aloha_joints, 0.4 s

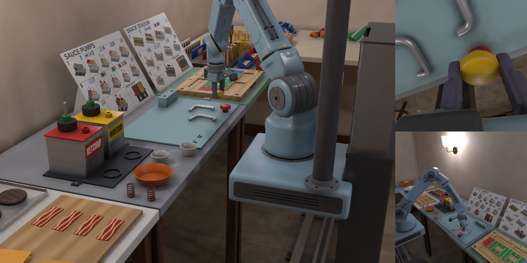R joints 37 39 -11 108 2 40 -51, 406 -351 72, 0 0 -100, -26 -96 0, 37. Torso joints 513. Base. Camera -178 1432 688, 32 -87 -38, -94 -34 -1
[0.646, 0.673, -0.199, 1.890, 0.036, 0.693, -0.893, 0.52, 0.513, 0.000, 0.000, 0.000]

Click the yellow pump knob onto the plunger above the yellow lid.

[0.420, 0.589, -0.239, 1.941, 0.028, 0.740, -0.724, 0.39, 0.514, 0.000, 0.000, 0.000]
